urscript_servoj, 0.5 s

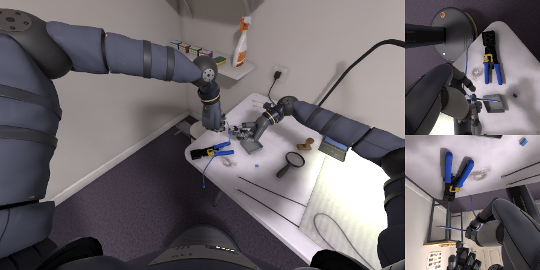R joints 73 50 -82 88 137 -74 125, 499 -101 914, -6 100 0, -45 -2 -89, 0, tips 15 42 125, 17 51 126, 6 45 63, -10 43 56, -22 42 51. L joints 115 14 -114 94 -57 59 23, 509 -54 953, 40 -61 -68, 61 -38 70, 11, tips 15 -28 124, 15 -66 125, 6 -43 75, -10 -41 66, -22 -39 60. Torso joints 615. Base. Head 2 50. Camera 127 3 1323, 65 3 -76, 4 -100 0
servoj([1.2696, 0.8720, -1.4384, 1.5284, 2.3972, -1.2877, 2.1832]) # right
rq_move(255) # right
set_thumb([0.015, 0.042, 0.125]) # right
set_index([0.017, 0.051, 0.126]) # right
set_middle([0.006, 0.045, 0.063]) # right
set_ring([-0.010, 0.043, 0.056]) # right
set_little([-0.022, 0.042, 0.051]) # right
servoj([2.0139, 0.2516, -1.9919, 1.6401, -0.9964, 1.0374, 0.4084]) # left
rq_move(225) # left
set_thumb([0.015, -0.028, 0.124]) # left
set_index([0.015, -0.066, 0.125]) # left
set_middle([0.006, -0.043, 0.075]) # left
set_ring([-0.010, -0.041, 0.066]) # left
set_little([-0.022, -0.039, 0.060]) # left
set_torso([0.615])
set_base([0.000, 0.000, 0.0000])
set_head([0.0415, 0.8652])

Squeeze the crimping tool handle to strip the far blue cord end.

servoj([1.2995, 0.8698, -1.4580, 1.5603, 2.3936, -1.3012, 2.2968]) # right
set_thumb([0.016, 0.055, 0.121]) # right
set_index([0.019, 0.041, 0.122]) # right
set_ring([-0.011, 0.043, 0.057]) # right
set_little([-0.022, 0.042, 0.052]) # right
servoj([2.1132, 0.1292, -2.0781, 1.7605, -1.2391, 0.9805, 0.4598]) # left
set_index([0.015, -0.065, 0.125]) # left
set_base([0.000, 0.000, -0.0003])
